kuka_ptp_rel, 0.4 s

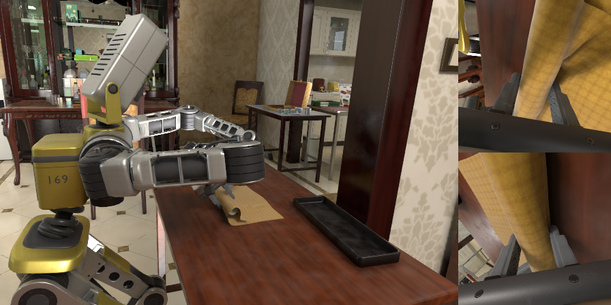R joints 101 28 -103 134 53 -77 19, 386 -23 36, 57 21 -79, -81 0 -58, 39. L joints 98 23 -106 79 137 -92 -35, 388 61 37, -60 -21 -77, 79 0 -61, 39. Torso joints 240. Base. Camera 103 -914 440, 30 92 -26, 95 -30 4

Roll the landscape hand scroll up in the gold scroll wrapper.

R: PTP_REL {A1 0.02, A2 0.20, A3 0.19, A4 -0.09, A5 0.53, A6 0.21, A7 -0.40}
R: GRIP(35.5)
L: PTP_REL {A1 0.18, A2 0.19, A3 0.01, A4 0.54, A5 -0.33, A6 0.38, A7 0.29}
L: GRIP(60.3)
